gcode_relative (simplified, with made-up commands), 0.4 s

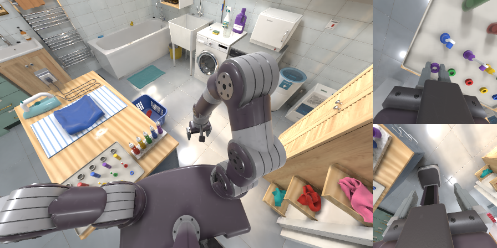R 317 -144 272, 0 0 -100, 0 -100 0, 94. L 90 542 46, 0 0 -100, 85 -53 0, 22. Base. Camera 8 -11 896, 53 -11 -84, -21 -98 0

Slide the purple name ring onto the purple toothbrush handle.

T1 G91 G1 X0.3 Y-0.5 Z-0.1
T2 G91 G1 X52.0 Y-55.0 Z51.7 A0.0 B0.0 C0.0 S18.2
